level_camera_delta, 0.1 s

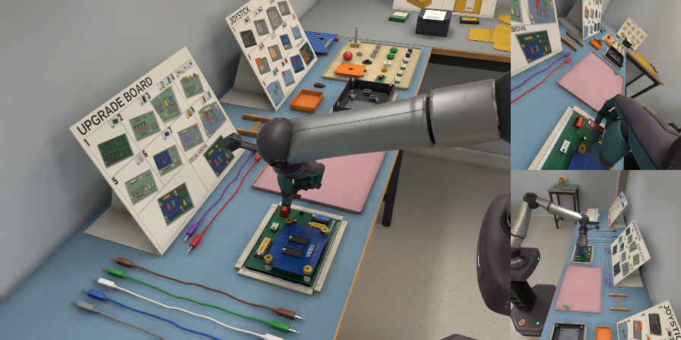R 61 623 784, 0 100 1, 41 -1 91, 5, tips 18 33 106, 18 60 108, 7 45 63, -10 42 56, -22 42 51. Base. Camera 693, -2 57 82, 100 3 0

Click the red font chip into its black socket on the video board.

R497508431499499500495t500503498i501495497m500500500r500500501l500500501 B500500500
